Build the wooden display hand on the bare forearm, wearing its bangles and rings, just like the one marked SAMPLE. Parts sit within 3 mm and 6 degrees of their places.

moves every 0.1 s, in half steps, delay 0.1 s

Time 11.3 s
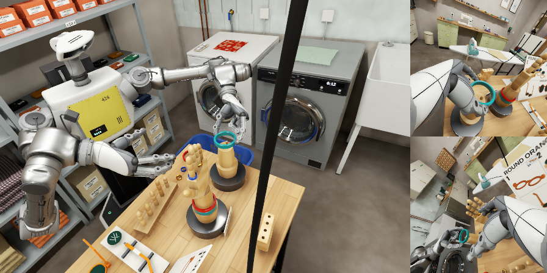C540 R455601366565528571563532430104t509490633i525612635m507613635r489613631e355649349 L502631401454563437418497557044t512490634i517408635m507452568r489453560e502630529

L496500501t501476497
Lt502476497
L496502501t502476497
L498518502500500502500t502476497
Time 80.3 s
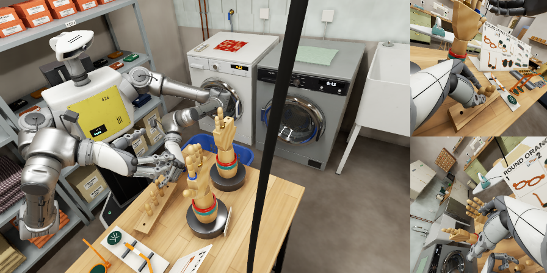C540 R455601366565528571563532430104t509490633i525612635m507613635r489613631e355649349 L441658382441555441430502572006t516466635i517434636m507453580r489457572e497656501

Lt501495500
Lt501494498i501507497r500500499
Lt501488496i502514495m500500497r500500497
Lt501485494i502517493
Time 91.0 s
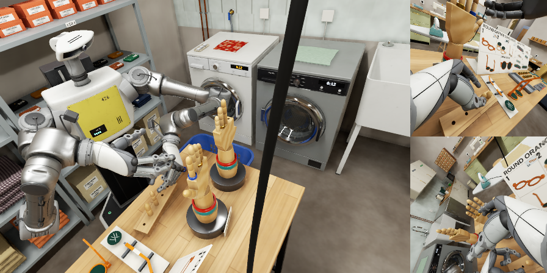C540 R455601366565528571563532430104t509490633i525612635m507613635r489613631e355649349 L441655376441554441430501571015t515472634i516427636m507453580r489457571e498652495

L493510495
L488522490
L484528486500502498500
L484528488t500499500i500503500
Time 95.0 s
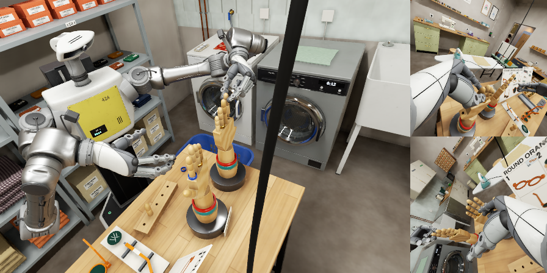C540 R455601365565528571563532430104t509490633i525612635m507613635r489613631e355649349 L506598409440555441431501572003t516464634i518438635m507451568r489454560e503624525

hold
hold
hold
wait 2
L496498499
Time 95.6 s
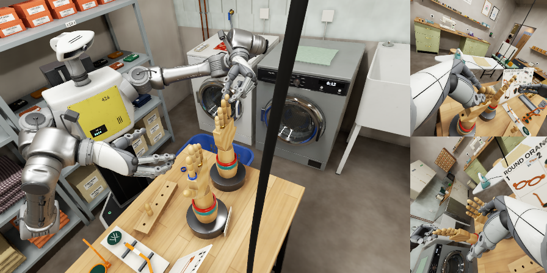C540 R455601366565528571563532430104t509490633i525612635m507613635r489613631e355649349 L507598408440555441430502572003t516464634i518438635m507451568r489454560e503624524

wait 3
L494500501502500502500
L494502499507500503500
L494504499507500503500
L496506499
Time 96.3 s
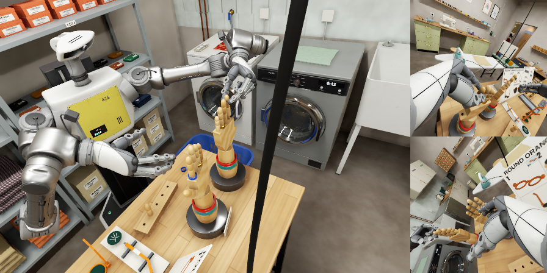C540 R455601366565528571563532430104t509490633i525612635m507613635r489613631e355649349 L506599408440555442430499572003t516464634i518438635m507451568r489454560e503623523

L496506501
L496506501
L496508501
L496508501
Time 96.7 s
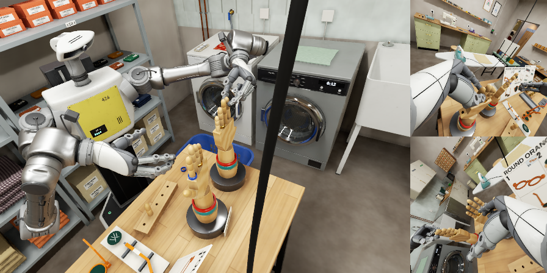C540 R455601366565528571563532430104t509490633i525612635m507613635r489613631e355649349 L506601408439555443430498572003t516464634i518438635m507451568r489454560e503624523

L496508501
L496508501
L498506500
hold
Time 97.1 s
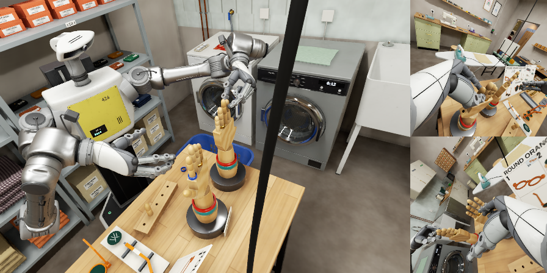C540 R455601366565528571563532430104t509490633i525612635m507613635r489613631e355649349 L506603408439555443430498572003t516464634i518438635m507451568r489454560e503625524

hold
hold
L496500499t502492498i501507498
L496498501t500501500i500501500
Li500499500
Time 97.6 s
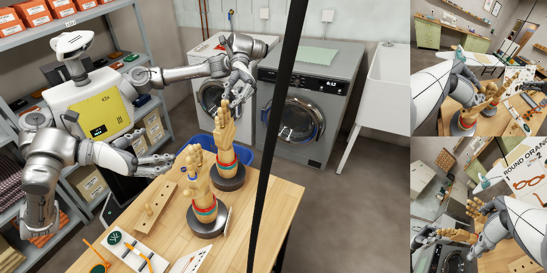C540 R455601366565528571563532430104t509490633i525612635m507613635r489613631e355649349 L506603408439555443430498572003t516464634i518438635m507451568r489454560e503625524

Lt500501500
Li500499500
Lt500501500
Lt499503500i499497500
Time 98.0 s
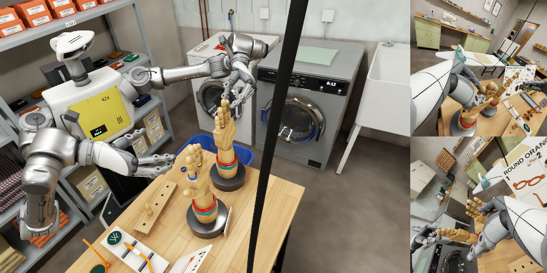C540 R455601366565528571563532430104t509490633i525612635m507613635r489613631e355649349 L506603408439555443430498572006t516466634i518436635m507451568r489454560e503625524

Lt499504500i499496500
Lt500502500m500500502r500501502
L496494499i499497500r500501505
L496476501i499498500m500501507r500503507
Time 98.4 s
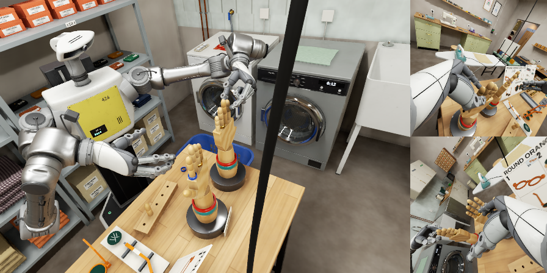C540 R455601366565528571563532430104t509490633i525612635m507613635r489613631e355649349 L506603408439555443430498572011t515469634i517432635m507452569r489454561e503625524

L496458501t500501500i499497500m500501504r500502507
L492452501t499504500i499495500m500501508r500501506
L482454501i500496500
L461452498m500500506r500500502
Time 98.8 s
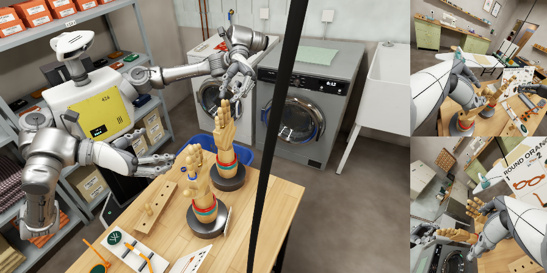C540 R455601366565528571563532430104t509490633i525612635m507613635r489613631e355649349 L506596408439555443430498572015t515471634i516427635m507453576r489457570e503621522

L439454496502500498500r500500501
L419466489
L406486481500500498500
L402512471500500498500
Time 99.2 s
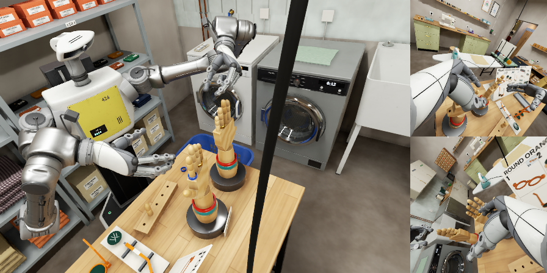C540 R455601366565528571563532430104t509490633i525612635m507613635r489613631e355649349 L493588406440556443430498572018t515473634i517425635m507453580r489456571e503615520

L405534463501500496500
L412550460
L416560459
L425570460500500498500
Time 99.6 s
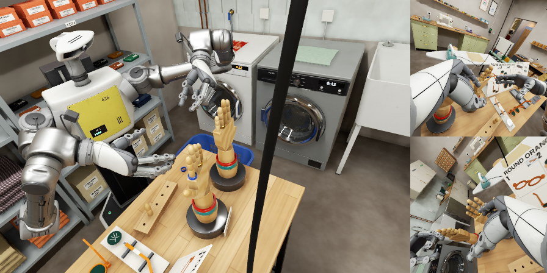C540 R455601366565528571563532430104t509490633i525612635m507613635r489613631e355649349 L474596398441558443430499571018t515473634i517425635m507453580r489456571e503615516

L430574459
L436578458502500498500
L438580457
L442582457502500498500
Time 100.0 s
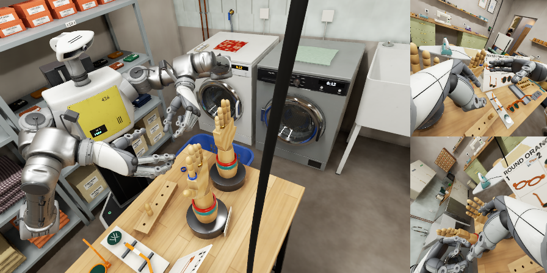C540 R455601366565528571563532430104t509490633i525612635m507613635r489613631e355649349 L460613389442559444430500571018t515473634i517425635m507453580r489456571e503619509

L445584458
L449586458500500498500
L451586457500500498500
L454588457501500496500
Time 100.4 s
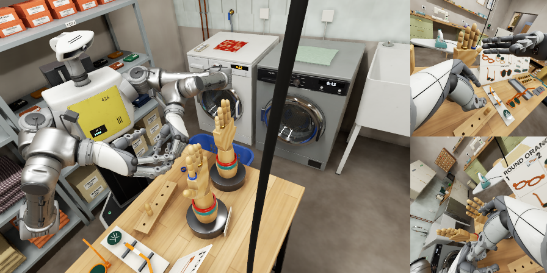C540 R455601366565528571563532430104t509490633i525612635m507613635r489613631e355649349 L449631380443560444430500572018t515473634i517425635m507453580r489456571e502627499

L455588459
L459586460
L464580463
L471562472
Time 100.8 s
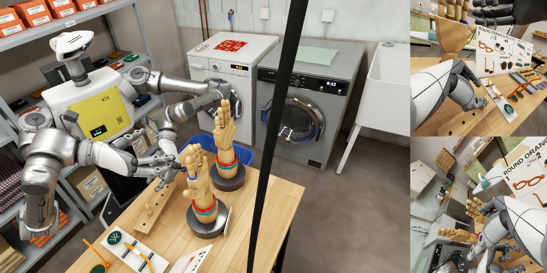C540 R455601365565528571563532430104t509490633i525612635m507613635r489613631e355649349 L440650370443561445431501572018t515473634i517425635m507453580r489456571e499637488

L479544481
L490520491
L496506499502500498500
hold
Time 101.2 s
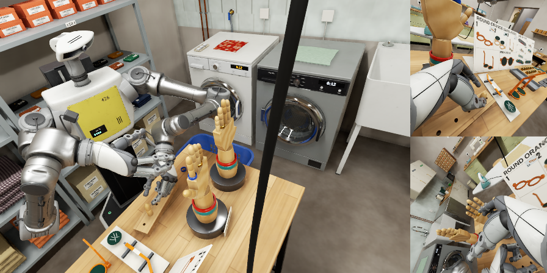C540 R455601365565528571563532430104t509490633i525612635m507613635r489613631e355649349 L436658367443561445430501572018t515473634i517425635m507453580r489456571e496644483

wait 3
L500498502
L503498504
hold
hold
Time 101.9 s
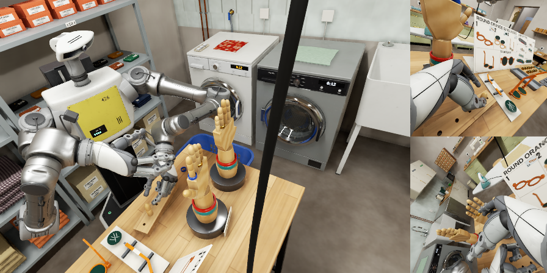C540 R455601365565528571563532430104t509490633i525612635m507613635r489613631e355649349 L437658367444562445430501572018t515473634i517425635m507453580r489456571e497644483

hold
L491510495498500500500
L486522488
L484530486
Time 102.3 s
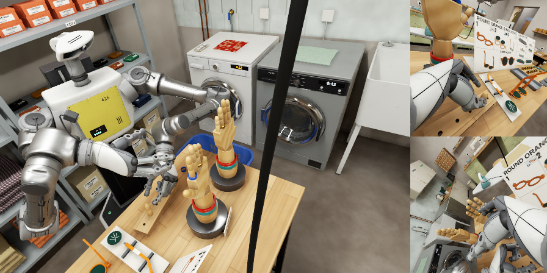C540 R455601366565528571563532430104t509490633i525612635m507613635r489613631e355649349 L437658367444562445431501572018t515473634i517425635m507453580r489456571e496644483

L484528488t500499500i499502500
L487520492t501495500i500505500
L491512495t501492500i500508500
Lt501490500i500506500
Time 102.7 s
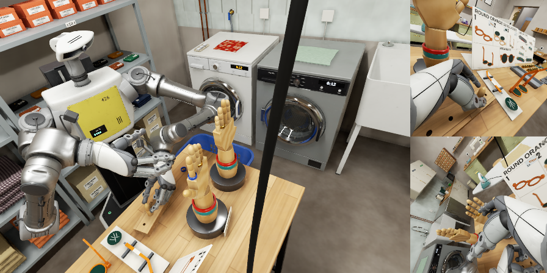C540 R455601365565528571563532430104t509490633i525612635m507613635r489613631e355649349 L434664364444561445431501572015t515472634i516427636m507453580r489456571e494649480

L498500500t500497500i500506500
Li501505500
Lt500496499i501507498m500500499
Lt501488496i502511496m500500497r500500497
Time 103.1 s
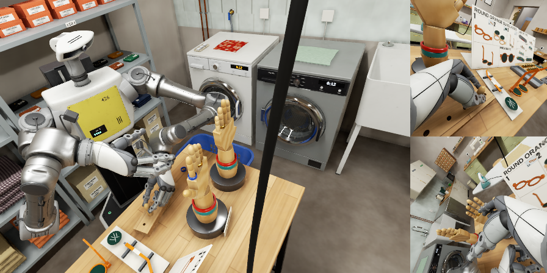C540 R455601366565528571563532430104t509490633i525612635m507613635r489613631e355649349 L433665363444561445431501572007t516466634i517434636m507453580r489456571e494649479

Lt502482494i503515494m500500496
L498496502t501483494i502514495r500500497
L498484502t501484495i502516495m500500497r500500497
L498470502t501484495i502516494m500500497r500500497
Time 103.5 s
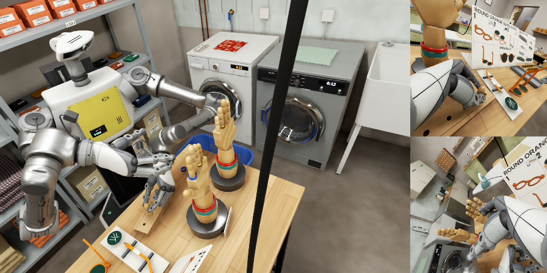C540 R455601365565528571563532430104t509490633i525612635m507613635r489613631e355649349 L433665363444561445430501572004t516464633i518435635m507453577r489456568e494649479

L498464502t502484495m500500497r500500497
L498466502t502484495m500500497r500499497
L510470511498500500500t501484495m500500497r500499497
L526472522494500503500t501484495m500500497r500499497
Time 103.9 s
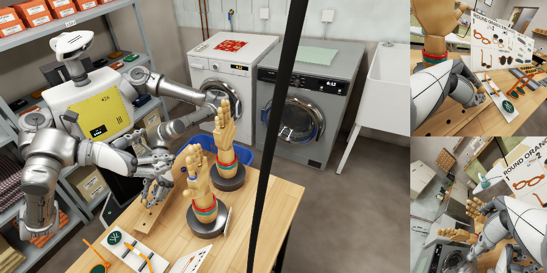C540 R455601365565528571563532430104t509490633i525612635m507613635r489613631e355649349 L433659363444561444430501572004t516464634i517435635m507453573r489456564e495645478

L541466538493500505500t501484495m500500497
L551458550491500508500t501484495m500500497r500499498
L559452563489500508500t501484495m500499498
L563448573489502508500t501484495m500499498r500498499
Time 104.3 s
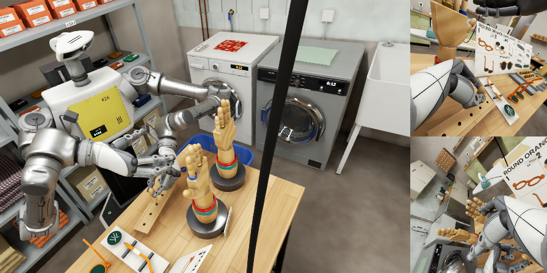C540 R455601365565528571564532430104t509490633i525612635m507613635r489613631e355649349 L441652370442557441430502571004t516464634i517435635m507452569r489455561e499643489

L561448577489502508500t502484495
L560446579489500508500t502484495
L560450581489500508500t502484495
L560452581489502508500t502484495
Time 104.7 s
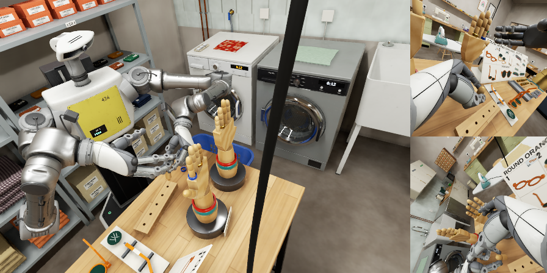C540 R455601366565528571563532430104t509490633i525612635m507613635r489613631e355649349 L454641385440549437430504571005t516464634i517435635m507451567r489453560e503637512

L560452579489502508500t502484495
L562452579489502508500
L564454579487502508500
L567454576487500510500
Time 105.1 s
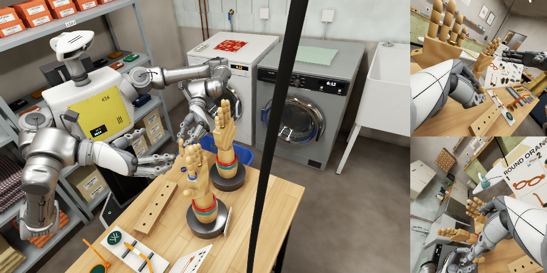C540 R455601366565528571563532430104t509490633i525612635m507613635r489613631e355649349 L467630402437541434430506571005t516464634i517435635m507451567r489453560e501630536

L572458571485500510500
L579460564484502511500
L590466554482502513500
L598470543480500513500
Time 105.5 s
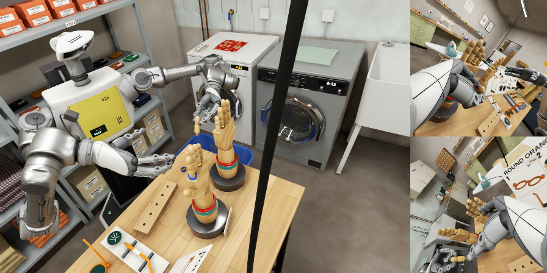C540 R455601366565528571563532430104t509490633i525612635m507613635r489613631e355649349 L483621417435531431429508570005t516464634i517435635m507451567r489453560e495636552

L601478524480500513500
L596486505480502513500
L579494489484502511500
L562500482485500510500
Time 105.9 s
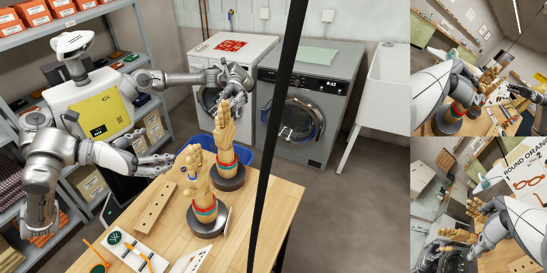C540 R455601366565528571563532430104t509490633i525612635m507613635r489613631e355649349 L504615423432515428429511570005t516464634i517435635m507451567r489453560e493653548

L540502481
L522504486494498503500
L507502493496498501500
hold
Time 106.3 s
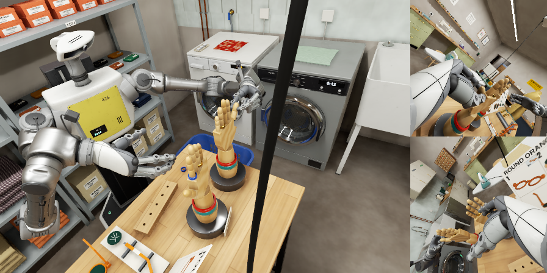C540 R455601366565528571563532430104t509490633i525612635m507613635r489613631e355649349 L514616420431507428429512569005t516464634i517435635m507451567r489453560e494660539

hold
hold
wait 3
L496496499
hold
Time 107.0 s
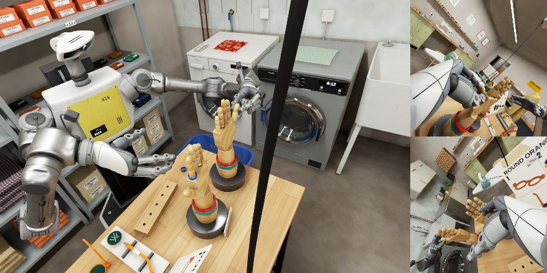C540 R455601366565528571563532430104t509490633i525612635m507613635r489613631e355649349 L514616419432506427428513569005t516464634i517435635m507451567r489453560e493661538

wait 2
L498500500500500502500
L498504498503502506500
L497508496505502505500
L495506497
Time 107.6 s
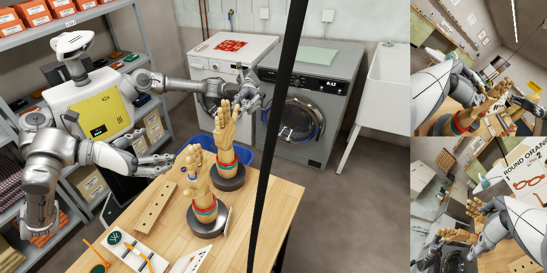C540 R455601366565528571563532430104t509490633i525612635m507613635r489613631e355649349 L514616419431505428428511569005t516464634i517435635m507451567r489453560e493661538

L493506497
L491506495
L493506495
L493506495
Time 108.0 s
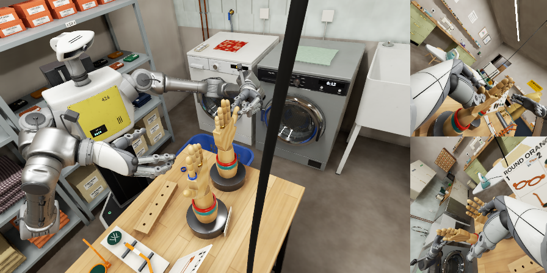C540 R455601366565528571563532430104t509490633i525612635m507613635r489613631e355649349 L514618418431506428429509569005t516464634i517435635m507451567r489453560e493661538

L493506495
L493506495
hold
hold
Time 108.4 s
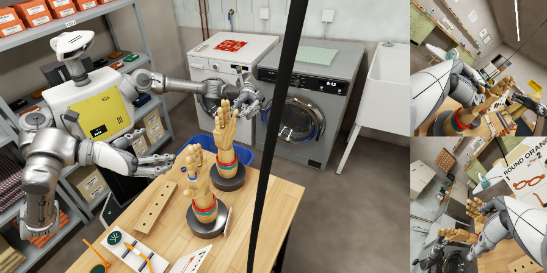C540 R455601366565528571563532430104t509490633i525612635m507613635r489613631e355649349 L513620417431506428429509569005t516464634i517435635m507451567r489453560e493662537

Lt502488496i501511496
L496498501t501496499i501504499
Lt500501500i501500500
Li500499500
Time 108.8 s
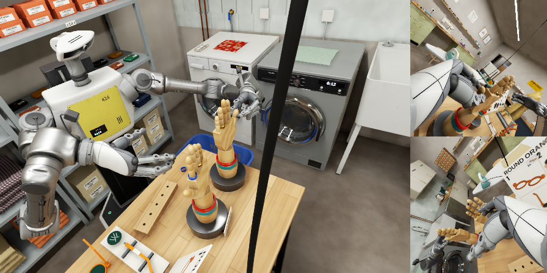C540 R455601366565528571563532430104t509490633i525612635m507613635r489613631e355649349 L513620417431506428429509569005t516465634i517435635m507451567r489453560e493662537

Lt500501500
Li499499500
Lt500503500i500497500
Lt499504500i500495500
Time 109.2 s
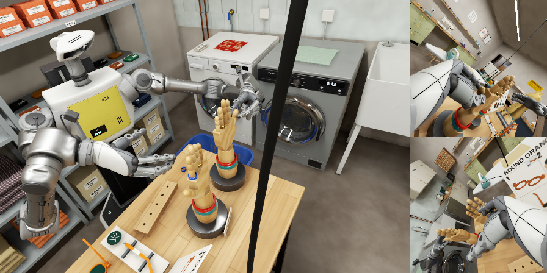C540 R455601366565528571563532430104t509490633i525612635m507613635r489613631e355649349 L513620417431506428429509569008t516467634i517433635m507451567r489453560e493662537

Lt499504500i500495500
Lt498511502i499487502m500501502r500500501
Lt496523502i499473502m500501506r500502503
Lt495533500i500467500m499499508r500501505
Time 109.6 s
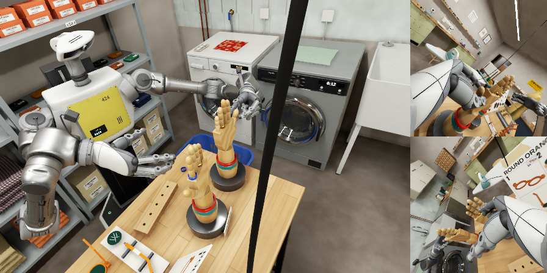C540 R455601366565528571563532430104t509490633i525612635m507613635r489613631e355649349 L513620417431506428429509569017t515472634i517426636m507452568r489453560e493662537

Lt495530498i500472497m499499508r500504508
Lm499500506r500503508
Lt499508498i500494498m500501505r500501505
Lm500501503r500499503
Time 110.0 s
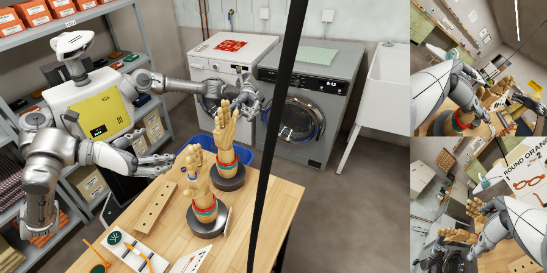C540 R455601366565528571563532430104t509490633i525612635m507613635r489613631e355649349 L513620417431506428429509569071t509508634i516390635m506452577r489457569e493662537

hold
L498496502t501495500i500502500
L501494506t501491501i500505500
L502504512504500497500t502489501i500507500
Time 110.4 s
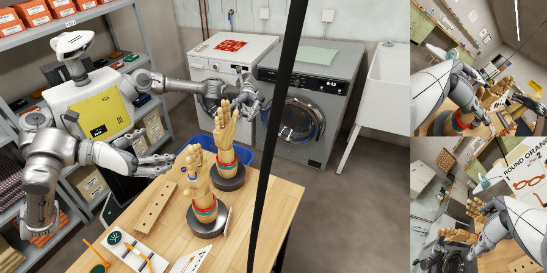C540 R455601366565528571563532430104t509490633i525612635m507613635r489613631e355649349 L513620417431506428429509569070t509509633i516393636m506453580r489456572e493662537

L498522514507500495500t502490500i500505499
L493546519511502490500t502490498
L486568527514502488500t502490495i500504499
L474580529520502485500t502490492i500507496e485500543
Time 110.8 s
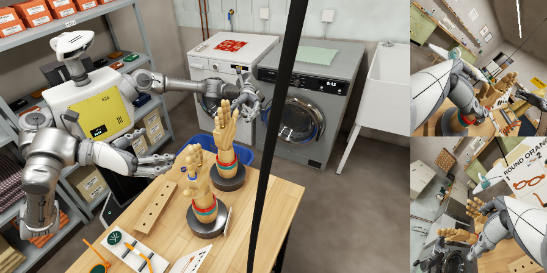C540 R455601366565528571563532430104t509490633i525612635m507613635r489613631e355649349 L513625420431512429429509570051t511495634i516402636m506453580r489456572e492662541

L458584529521504482500t503490491i500510493e484490551
L441580524523504480500t502490493i500510490e486482551
L428572518523504480500t502490496i500509491
L414558508525504480500i500509495
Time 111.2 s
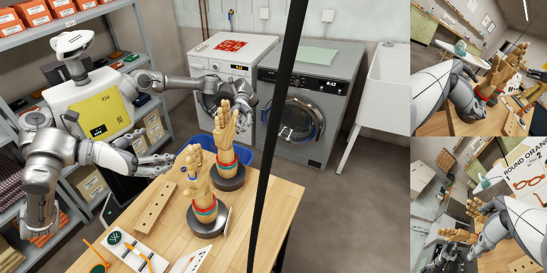C540 R455601366565528571563532430104t509490633i525612635m507613635r489613631e355649349 L506644426432530433431507572032t514481624i516413629m506453580r489456572e488661552

L405546499525504480500t500501502i500500501
L397536490523504480500t499502502i501503499m500500499r500500498
L396532483523504482500t499507501i501503499m501500500r500501500
L397532476523504480500t500501498i500502498m501500500
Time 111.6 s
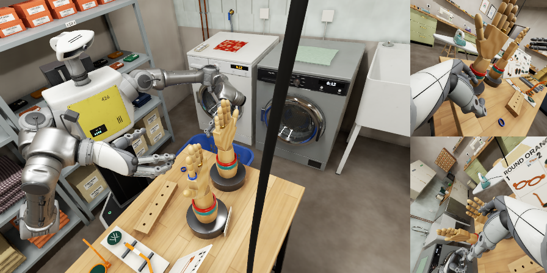C540 R455601366565528571563532430104t509490633i525612635m507613635r489613631e355649349 L487656426437550441433504575026t515478624i517419625m506453580r489456571e489649559

L400536474525506480500t501499498i500503500m500500501r500500501
L414542471523504480500t501496498
L430552469521504480500
L447550472516502483500t500499500
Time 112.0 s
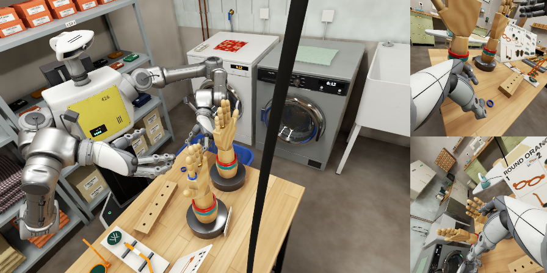C540 R455601366565528571563532430104t509490633i525612635m507613635r489613631e355649349 L467665421443567452436500577024t515479622i517423623m507453581r489457572e495638550

L464540479511502490500t500495499i501506498m500500498r500500498
L480524489t500499500i500501500m500500499r500500499
L491510497504500497500
L496500501502500498500t500499501i499497501m500500501r500500501
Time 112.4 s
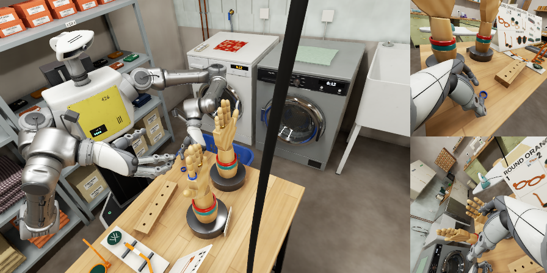C540 R455601366565528571563532430104t509490633i525612635m507613635r489613631e355649349 L459675417448575459437499578019t516475621i518427622m507453579r489456570e498643540

hold
Li500499500
L495504497
L492514491
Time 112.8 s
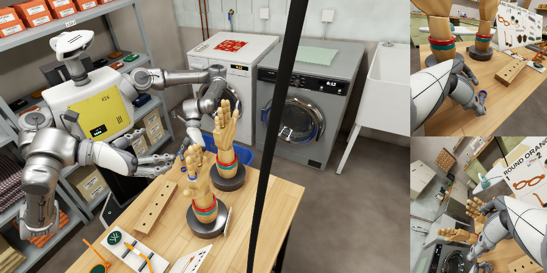C540 R455601366565528571563532430104t509490633i525612635m507613635r489613631e355649349 L459675417448575459437499578019t516474622i517424624m507453580r489456571e498643539

L488520490500500498500
L486522490
L487518492
L489514494
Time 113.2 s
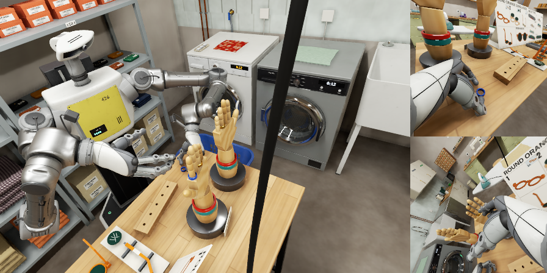C540 R455601366565528571563532430104t509490633i525612635m507613635r489613631e355649349 L457679415449576459437499578019t516474622i517424623m507453580r489456571e498647537

hold
L496502501
Lt500499500i500502500
Lt501495500i501505500
Lt501492500i501508500
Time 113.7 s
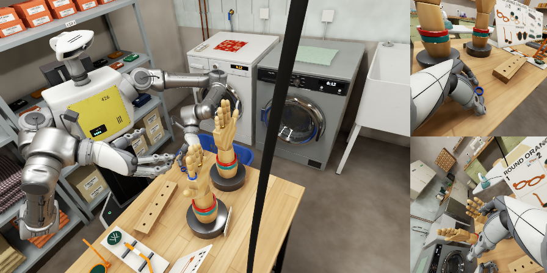C540 R455601366565528571563532430104t509490633i525612635m507613635r489613631e355649349 L456681414449576459437499578018t516473622i517424623m507453580r489456571e498649536

Lt500496500i500501500
Lt500497500i500503499m500500499r500500499
Lt500496499i500505498m500500496r500500497
Lt500496499
